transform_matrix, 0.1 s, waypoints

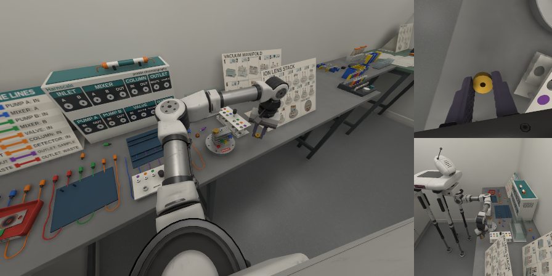R 628 -369 59, 0 1 -100, 66 75 0, 24. Base. Camera 248 -21 505, 67 -18 -71, -26 -96 0
matrix: -0.750 0.661 -0.001 0.628 0.661 0.750 0.006 -0.369 0.005 0.004 -1.000 0.059; gripper: 0.024
base: 0.000 0.000 0.000

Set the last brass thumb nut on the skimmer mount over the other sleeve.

matrix: -0.975 0.222 -0.008 0.628 0.222 0.975 0.004 -0.368 0.009 0.002 -1.000 0.086; gripper: 0.000
